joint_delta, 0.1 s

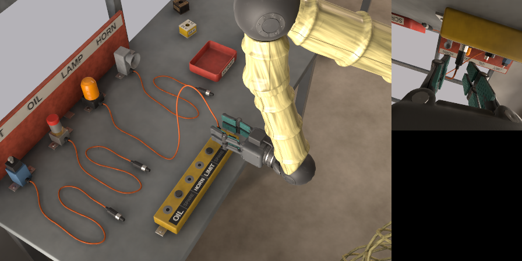R joints 121 -5 8 139 41 102 8, 614 -272 936, 85 -52 -7, 52 85 -1, 40. Torso joints 637. Camera 561 513 1953, 10 -60 -79, -99 -11 -4

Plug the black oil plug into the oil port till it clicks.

R503501504503504496498500
